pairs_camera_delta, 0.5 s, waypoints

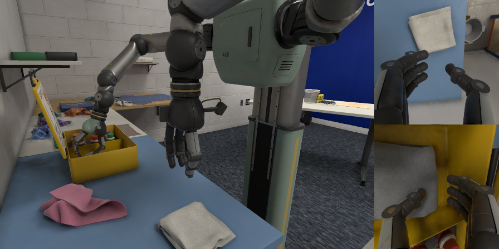R -404 119 846, -30 95 -4, -78 -27 -57, 36, tips 0 -28 145, 23 26 147, 0 26 147, -23 26 147. L -3 86 458, 0 96 27, 35 26 -90, 30, tips 0 25 145, 23 -23 146, 0 -23 147, -23 -23 147. Base. Camera 412, 1 -96 -28

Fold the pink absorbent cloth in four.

R: position x=-6 y=-2 z=-4 rotation rx=-2.9 ry=-1.3 rz=+4.9 grip=+1 thumb thumb_x=+0 thumb_y=-1 thumb_z=+0 index index_x=+0 index_y=+0 index_z=+0 middle middle_x=+0 middle_y=+0 middle_z=+0 ring ring_x=+0 ring_y=+0 ring_z=+0 | L: position x=+0 y=+0 z=+0 rotation rx=+0.1 ry=+0.0 rz=+0.0 grip=+1 thumb thumb_x=+0 thumb_y=+0 thumb_z=+1 index index_x=+0 index_y=-1 index_z=+1 middle middle_x=+0 middle_y=+0 middle_z=+0 ring ring_x=+0 ring_y=+0 ring_z=+0 | base forward=+0 left=+0 turn_left=+0.0
